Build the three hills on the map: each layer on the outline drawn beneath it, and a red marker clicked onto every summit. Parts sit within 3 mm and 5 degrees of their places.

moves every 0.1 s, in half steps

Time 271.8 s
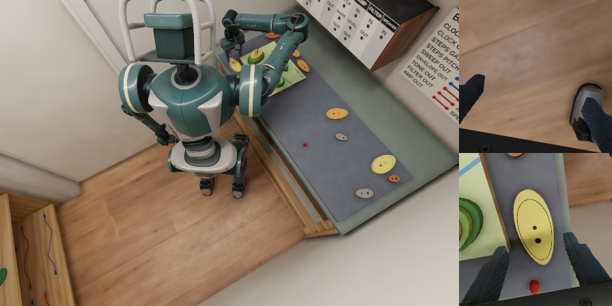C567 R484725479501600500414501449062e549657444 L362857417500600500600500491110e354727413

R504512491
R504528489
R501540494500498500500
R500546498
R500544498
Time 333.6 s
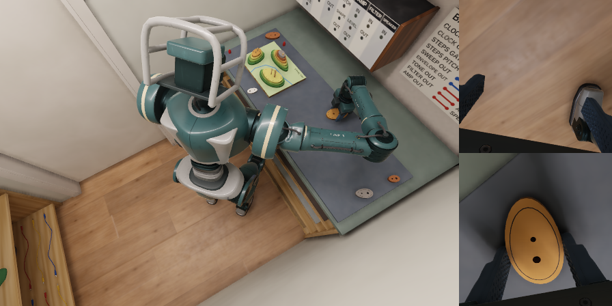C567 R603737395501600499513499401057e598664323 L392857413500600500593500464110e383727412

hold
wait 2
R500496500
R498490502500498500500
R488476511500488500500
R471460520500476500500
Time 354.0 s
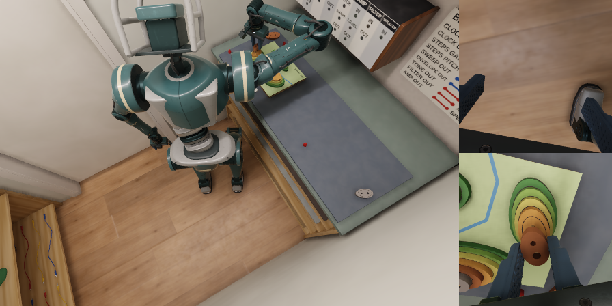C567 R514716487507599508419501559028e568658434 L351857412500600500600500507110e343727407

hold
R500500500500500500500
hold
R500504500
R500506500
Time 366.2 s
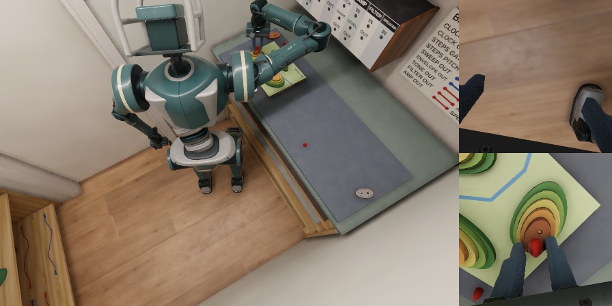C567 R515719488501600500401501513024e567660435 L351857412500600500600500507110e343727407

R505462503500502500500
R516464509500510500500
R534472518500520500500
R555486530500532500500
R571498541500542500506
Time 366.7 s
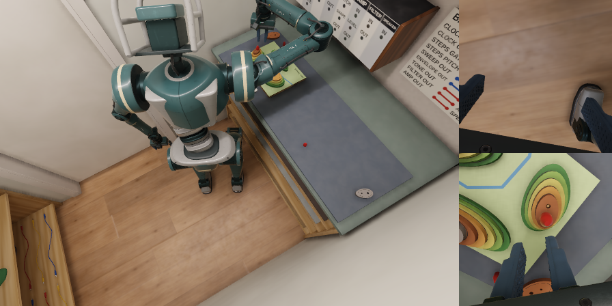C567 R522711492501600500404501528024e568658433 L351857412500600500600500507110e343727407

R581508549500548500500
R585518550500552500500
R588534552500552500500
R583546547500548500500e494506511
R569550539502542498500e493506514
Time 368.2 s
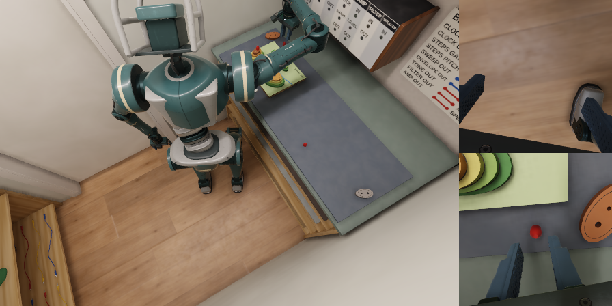C567 R553726510501600500439501579030e567662437 L351857412500600500600500507110e343727407

R500540500
R500546500
R500544500
R500532500
R500516500
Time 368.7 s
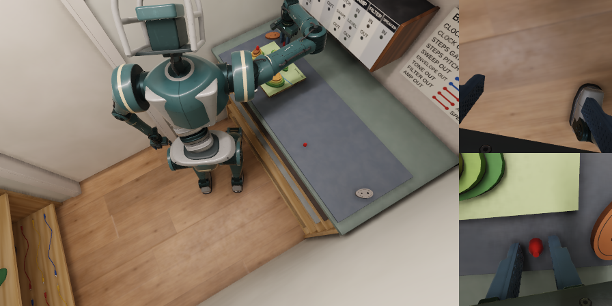C567 R553736510501600500439501579030e566665438 L351857412500600500600500507110e343727407

hold
hold
R500500500500500500470
hold
hold
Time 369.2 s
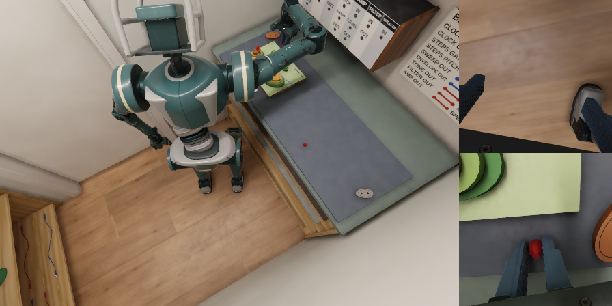C567 R553737510501600500439501579016e566665438 L351857412500600500600500507110e343727407

hold
hold
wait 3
R500496502
R500490500
R499474496
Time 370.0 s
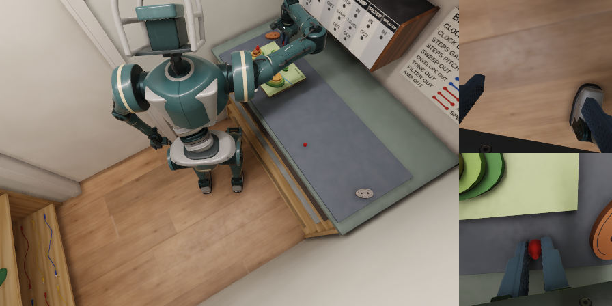C567 R553735510501600500439501579015e566665438 L351857412500600500600500507110e343727407

R498458488
R494442469
R490432449
R487428427
R484434411
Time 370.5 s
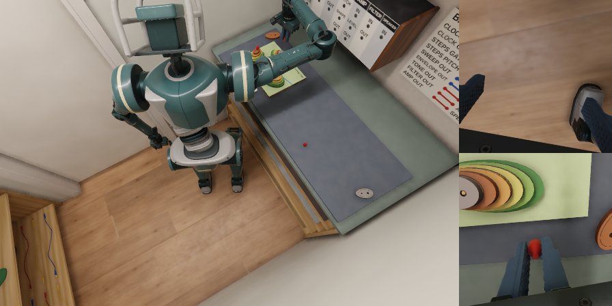C567 R550718497501600501439500579015e571662427 L351857412500600500600500507110e343727407

R483450404
R481470406
R484492420
R487508435
R492512459
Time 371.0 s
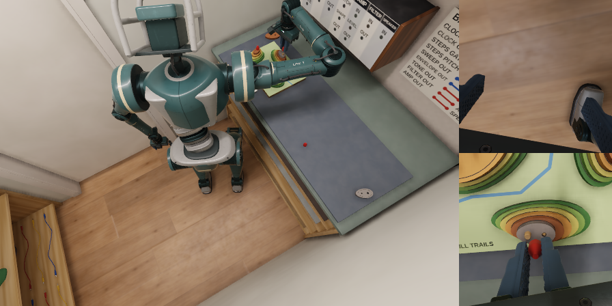C567 R546713476501600500439500579015e577664408 L351857412500600500600500507110e343727407

R496508480
hold
R500502498
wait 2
R500502500
R500504500
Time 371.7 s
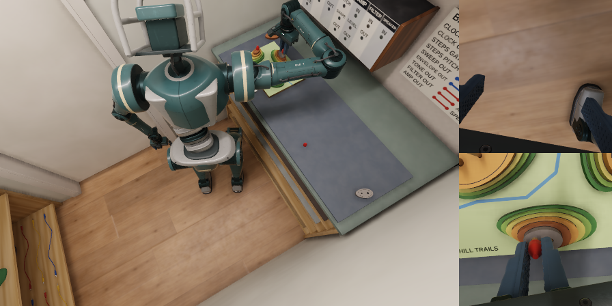C567 R546714474501600500439500579015e577665406 L351857412500600500600500507110e343727407

R500506498
R500506498
R500506500
R500506502
R500506502
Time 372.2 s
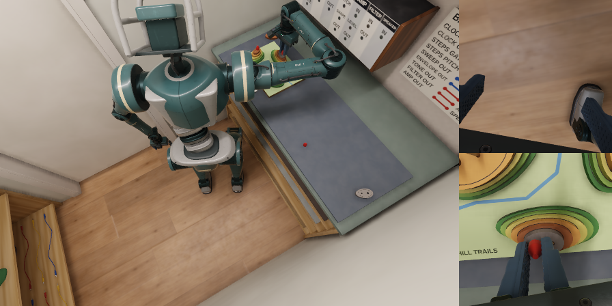C567 R546716474501600500439501579015e577665406 L351857412500600500600500507110e343727407

R500508500
R500506500
R500504500
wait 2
R500502500
R500504500
R500506500
R500508500
R500510500
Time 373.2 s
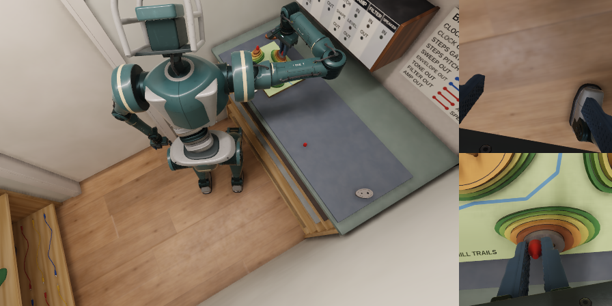C567 R545717474501600500439500579015e577665406 L351857412500600500600500507110e343727407

R500512500
hold
R500510500
R500508500
R500504500
hold
hold
R500500500
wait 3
R500500500500500500510
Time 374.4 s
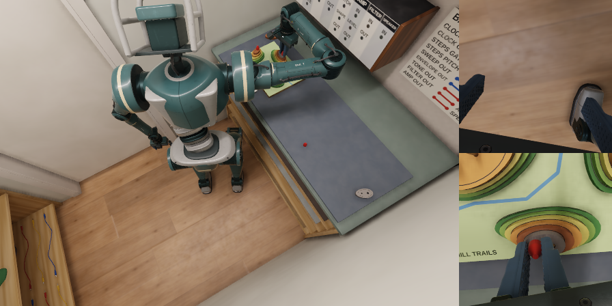C567 R546717474501600500439501579015e577665406 L351857412500600500600500507110e343727407

R500500500500500500509
hold
hold
hold
R500496500
R500488500
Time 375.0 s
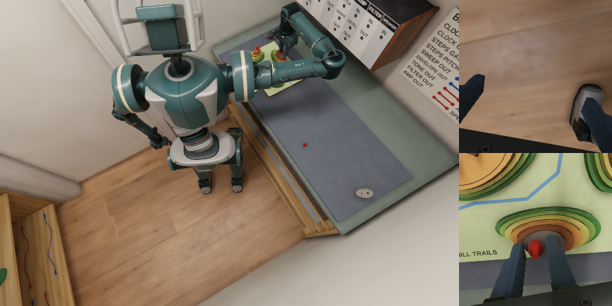C567 R546717474501600500439501579024e577665406 L351857412500600500600500507110e343727407

R500472502
R499462506
R497462517500504500500
R496472533500512500500
R493486558498520500500
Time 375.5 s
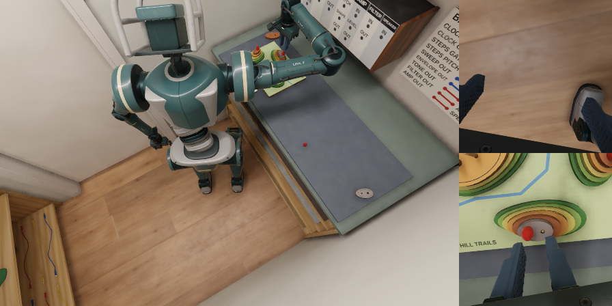C567 R545709478501600500443500582024e576664410 L351857412500600500600500507110e343727407

R489496580498526500537
R488502594500532500500
R488508602502534500500
R488520602502534500500e460488585
R488534602500536498500
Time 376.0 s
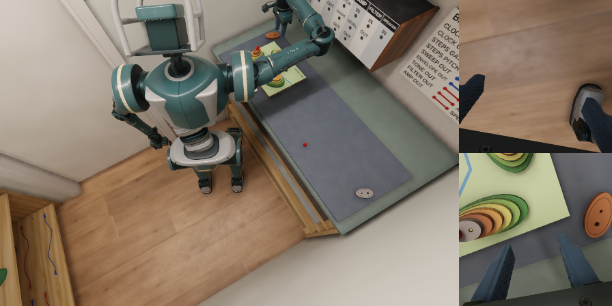C567 R542710503500600499469501595054e568660433 L351857412500600500600500507110e343727407

R488546602502534498500
R489558596502532500500
R491556579502526500500
R493544558502520500500
R497526535502512500500
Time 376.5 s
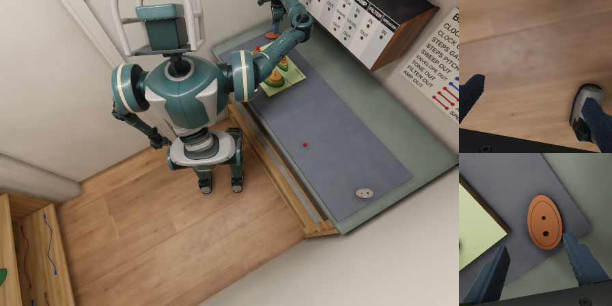C567 R539723526500600498495502600061e554664453 L351857412500600500600500507110e343727407

R499512516
hold
hold
R502500500
hold
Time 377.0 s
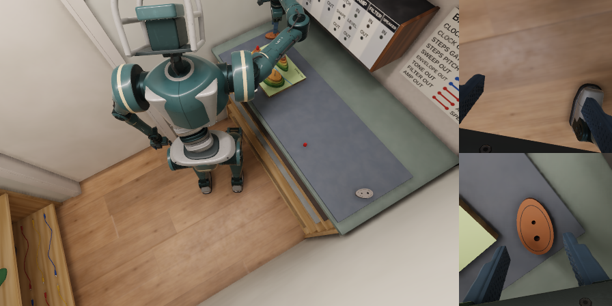C567 R539725528501600499497501600061e552664455 L351857412500600500600500507110e343727407

R500502500
R500506500500502500500
R500516500
R500530500
R502542500
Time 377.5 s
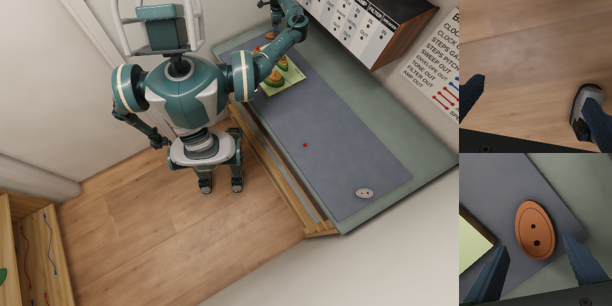C567 R539730528501600499498501600061e552666455 L351857412500600500600500507110e343727407

R502546500
R500542500
R500528500502500500500
R500514500
hold
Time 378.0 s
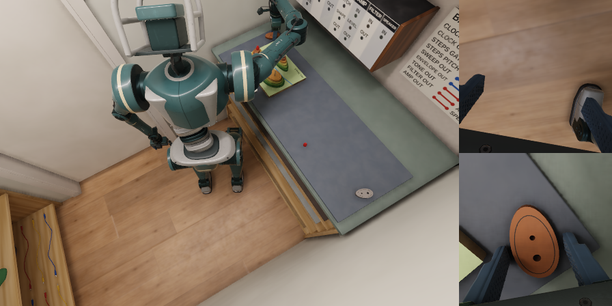C567 R539737528501600500498500600061e551670455 L351857412500600500600500507110e343727407

hold
R500498500500500500475
hold
R500500500
hold
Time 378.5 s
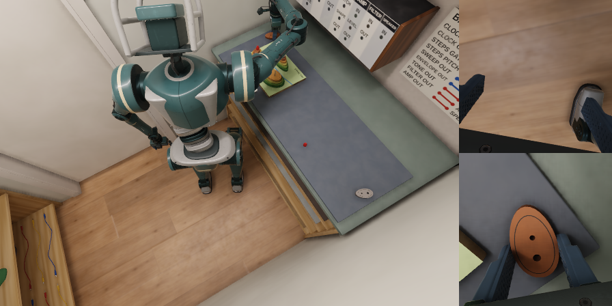C567 R539737528501600500498500600047e551670455 L351857412500600500600500507110e343727407

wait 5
R498502500
hold
hold
R500498500
R500490500
R497474496
R490456492500502500500
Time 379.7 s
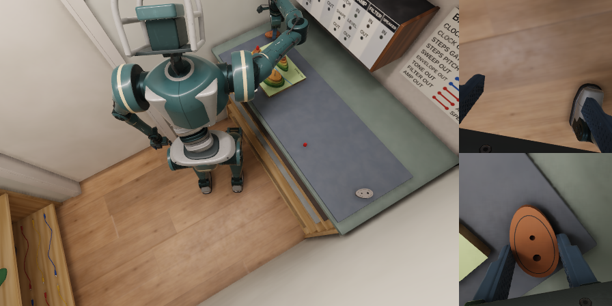C567 R539733528501600500498500600047e552669455 L351857412500600500600500507110e343727407

R477438478500508500500
R462428463500514500500
R449424447498518500500e527464470
R443426440498520500500
R449434447498518500500
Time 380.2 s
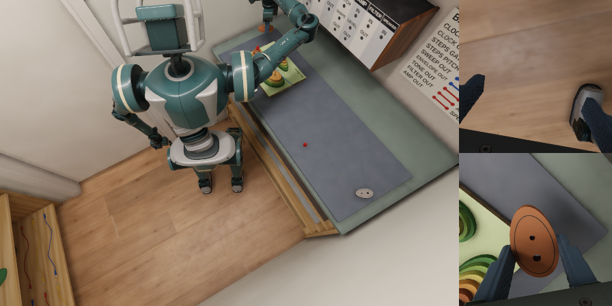C567 R527714516501600500513499599047e558660448 L351857412500600500600500507110e343727407

R459448459498514500500
R475468474498508500500
R487484488
hold
hold
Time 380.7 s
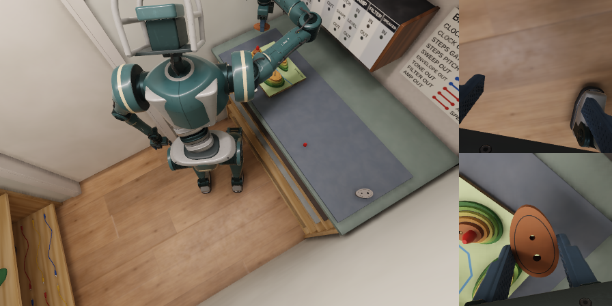C567 R522708511501600500518500598047e559658446 L351857412500600500600500507110e343727407

R500500500500502500500
hold
hold
B500500499
B496503492
B489508477
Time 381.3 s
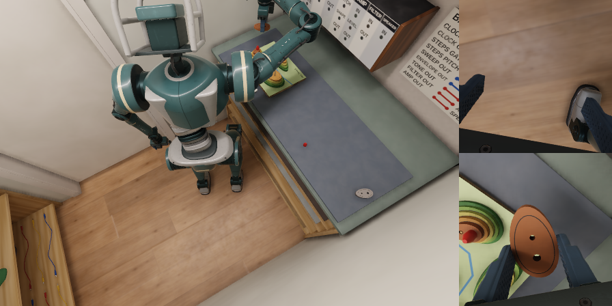C567 R523708510501600499519500598047e560658445 L351857412500600500600500506110e343727407

B481514461
B475519448
B471523439
B468526433
R498500500 B468526431
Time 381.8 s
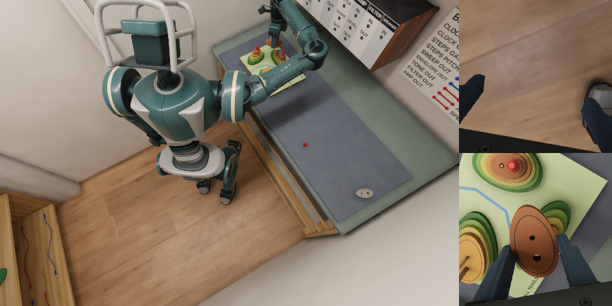C567 R537708477501600499539500592047e560658406 L349857416500600500599500486110e340727413

B470524434
B473522441
B477518452
B484512466
B492506482
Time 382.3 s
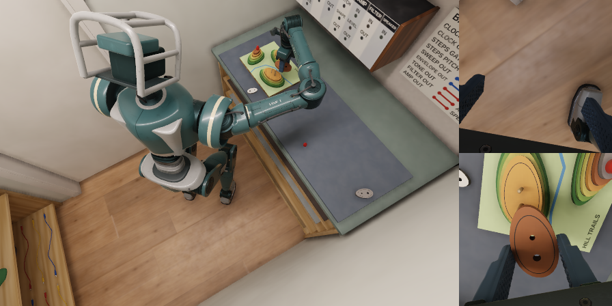C567 R543708442501600500557500582047e552658368 L347857421500600500594500466110e338727420

hold
hold
hold
hold
hold
R496502503500502500500
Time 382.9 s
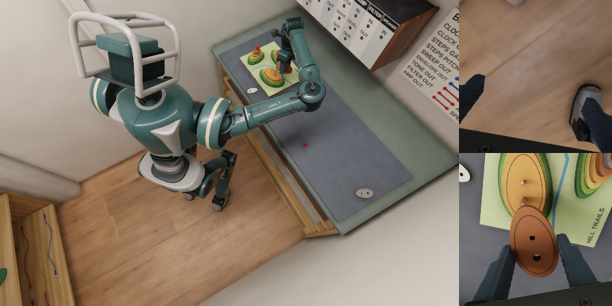C567 R544708441501600499557500582047e551658367 L347857421500600500594500465110e338727420

R491504506500506500500
R476508513500512500500
R464514522500518500500
R458516525500522500500
R462516522502522500500
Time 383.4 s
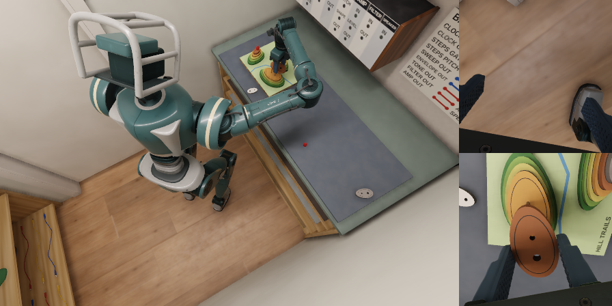C567 R537711445501600499568500574047e550658372 L347857421500600500594500465110e338727420

R473512516502514500500
R485506509500508502500
R495502503
hold
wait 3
R500502502
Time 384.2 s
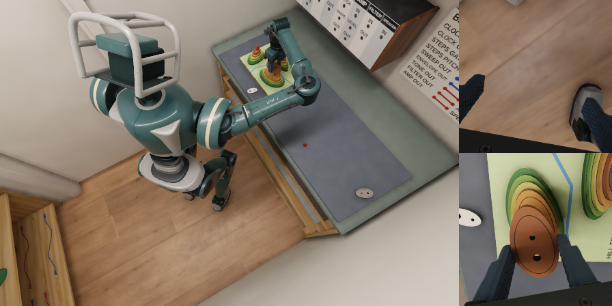C567 R533712448500600500573500568047e549659374 L347857421500600500594500465110e338727420

R500504502500500498500
R500506500
R500508500
R500508500
R500508500
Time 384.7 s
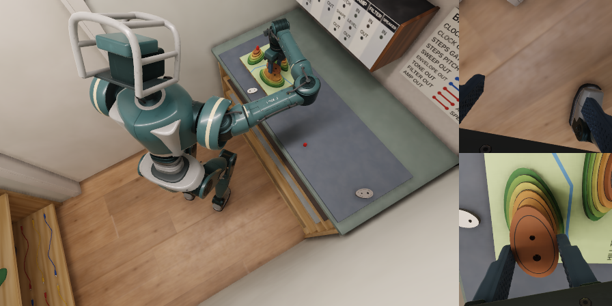C567 R533714448501600499573500568047e549660375 L347857421500600500594500465110e338727420

R500508500
R500510500
R500510500
R500510500
R500510500
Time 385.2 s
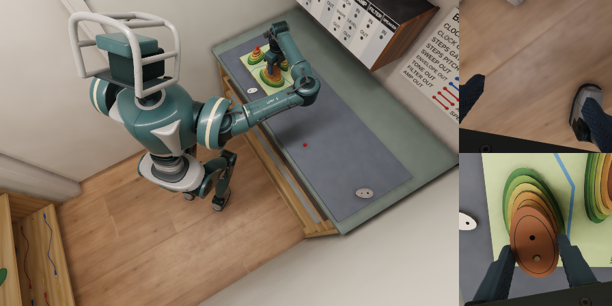C567 R533717448501600500573500568047e549661375 L347857421500600500594500465110e338727420

R500510500
R500510500
R500510500
R500510500
R500510500
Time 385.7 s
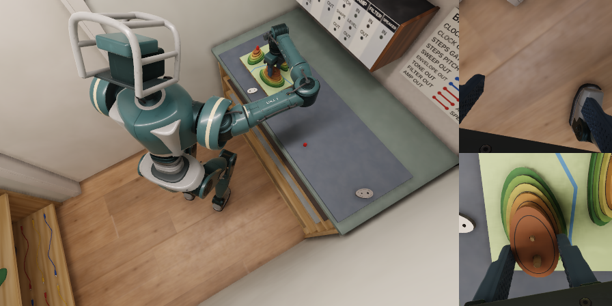C567 R533720448501600500573500568047e549662375 L347857421500600500594500465110e338727420

R500510500
R500510500
R500510500
R500510500
R500510500
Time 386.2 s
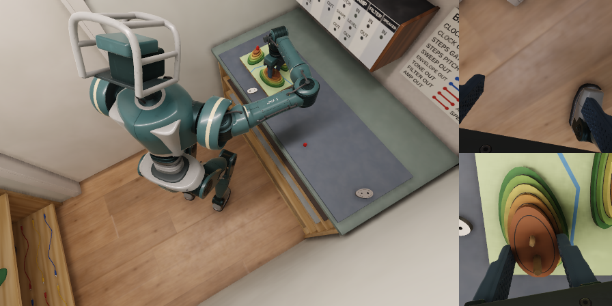C567 R533722448501600499573500568047e549663375 L347857421500600500594500465110e338727420

R500508500
hold
hold
R500500500500500500510
R500500500500500500509
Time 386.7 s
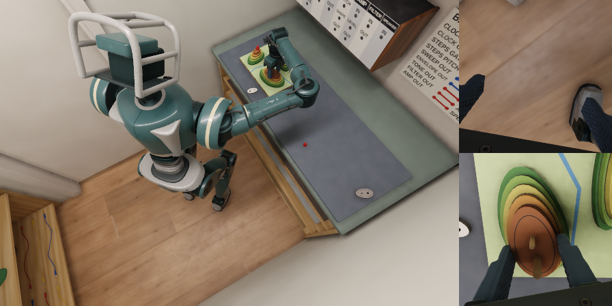C567 R533723448501600500573500568052e549663375 L347857421500600500594500465110e338727420

hold
hold
R500498500
R500494500
R502486498500502500500
R505474493500504500500
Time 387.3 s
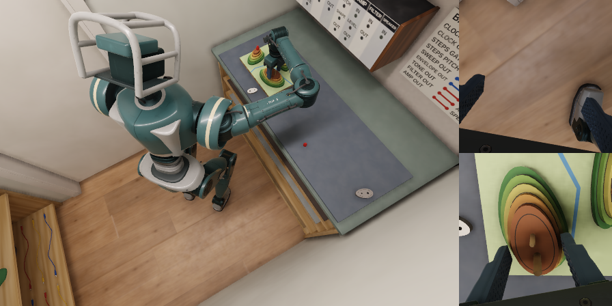C567 R533722448501600500573500568056e549663374 L347857421500600500594500465110e338727420

R515466475502512500500
R529466449502522502500
R544474422502534502500
R556486401502544502500
R564496389503550504494
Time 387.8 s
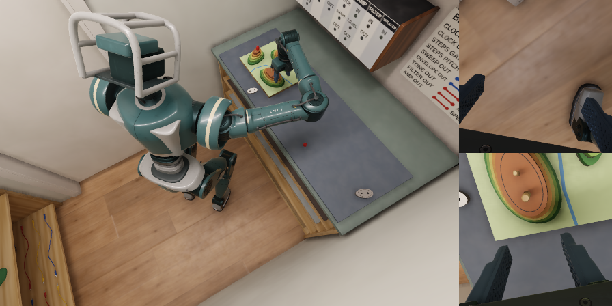C567 R542715431501600502588499547056e554661356 L347857421500600500594500465110e338727420

R565500387503552504500
R567500385502552502500
R566500383502552500500
R565500385502552500500
R565500385502552502500
